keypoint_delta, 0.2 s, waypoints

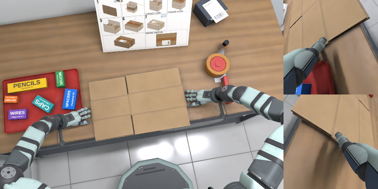R 292 1206 283, 18 98 -4, -94 18 29, 18, tips 46 87 62, 19 113 90, 2 123 93, -15 122 82. L -294 1215 183, -13 99 -9, -80 -16 -58, 20, tips 47 -87 62, 20 -115 88, 1 -125 90, -15 -122 82. Base. Camera 1222, 1 97 26, 100 -1 0

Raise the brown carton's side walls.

R491483498502501501492501502t500499501i506509489m503506493r500500500 L506505502493496493500500497t500500500i504493490m505498499r500501501 B500500500
